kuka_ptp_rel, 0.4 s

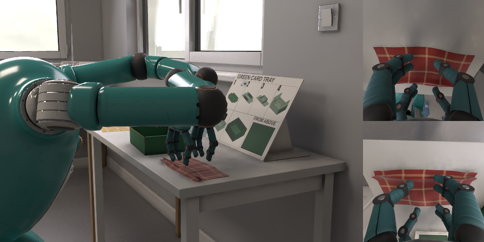R joints 114 51 -65 113 89 -97 -11, 462 -53 41, 3 0 -100, -15 99 0, 40, tips 0 -29 145, 12 28 146, -12 28 147. L joints 133 35 -89 78 -75 83 -12, 547 -32 40, -3 -1 -100, 14 -99 0, 41, tips 0 30 145, 12 -28 146, -12 -28 147. Torso joints 271. Base. Camera 15 -1206 365, 36 92 -17, 93 -36 -1

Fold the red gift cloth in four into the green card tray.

R: PTP_REL {A1 -0.07, A2 -0.54, A3 -0.15, A4 -0.43, A5 -0.18, A6 0.05, A7 1.69}
R: GRIP(40.2)
L: PTP_REL {A1 -0.14, A2 -0.77, A3 0.04, A4 -1.11, A5 -0.10, A6 0.21, A7 -1.83}
L: GRIP(41.1)
